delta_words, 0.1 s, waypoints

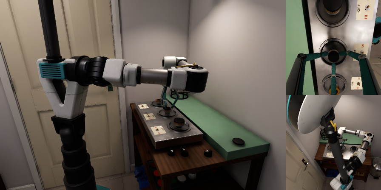R 154 420 987, 0 100 0, -95 0 31, 43, tips 0 -27 199, 24 15 200, -24 15 200. Base. Camera 1335, -1 32 95, 100 3 0

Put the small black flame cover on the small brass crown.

R right 19 up 25 near 19 open 13t500492501i507504500m493504500 B500500500
